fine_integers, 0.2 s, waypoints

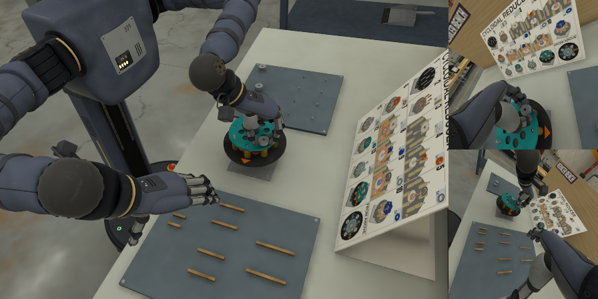R 539 -361 192, 0 0 -100, 34 94 0, 96, tips 15 -26 115, 21 119 115, 4 121 117, -12 121 113, -28 117 92. L 565 -60 117, 1 0 -100, -77 -64 0, 20, tips 14 -29 124, 24 -64 125, 7 -63 125, -10 -40 66, -21 -39 59. Base. Camera 830 -571 707, -41 55 -73, 85 51 -9
53900,-36127,19188,5459,30922,18,9600,1511,-2634,11475,2137,11937,11519,402,12051,11661,-1203,12060,11277,-2824,11716,9197,56510,-5971,11747,-28413,13395,-97,1990,1436,-2860,12430,2362,-6422,12513,654,-6279,12528,-1004,-4025,6599,-2146,-3888,5948,0,0,0

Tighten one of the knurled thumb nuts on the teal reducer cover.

53887,-36045,19197,5459,30924,15,9600,1492,-2590,11455,2134,11940,11515,403,12018,11651,-1199,12063,11272,-2800,11722,9188,56435,-5877,11629,-28546,13155,40,1816,1536,-2760,12430,2362,-6022,12513,654,-6379,12528,-1006,-4015,6511,-2165,-3931,5932,13,2,0
